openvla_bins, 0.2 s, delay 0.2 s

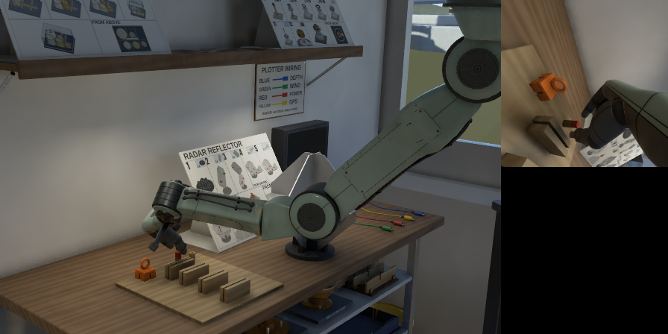R -193 203 1656, 37 63 68, -75 -23 62, 15, tips 19 32 149, 20 80 150, 8 53 89, -13 48 80. Base. Camera 651, 2 -97 -23

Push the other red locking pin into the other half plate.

128 129 129 128 128 128 33 128 128 128 128 128 128 128 128 128 128 128 128 128 128 128
